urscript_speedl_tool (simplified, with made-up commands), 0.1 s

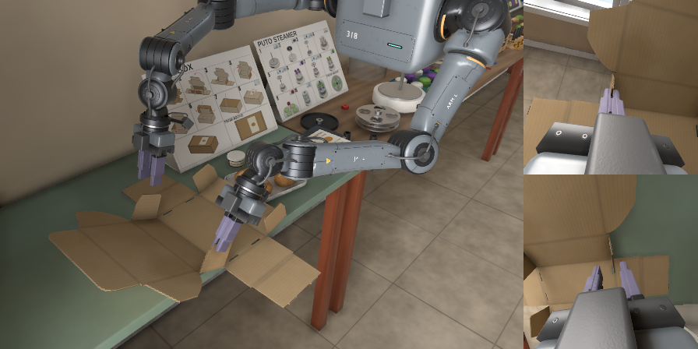R -261 588 863, -16 96 -21, -78 0 62, 34. L -80 643 687, -45 76 -47, -73 -1 68, 2. Camera 1520, 1 56 83, 100 -1 0

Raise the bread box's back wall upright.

right: speedl(in_tool([-0.002, 0.029, -0.005, 0.06, -0.35, 0.32]), a=5)
right: rq_move(163)
left: speedl(in_tool([-0.006, 0.024, -0.007, -0.07, 0.27, 0.13]), a=5)
left: rq_move(255)
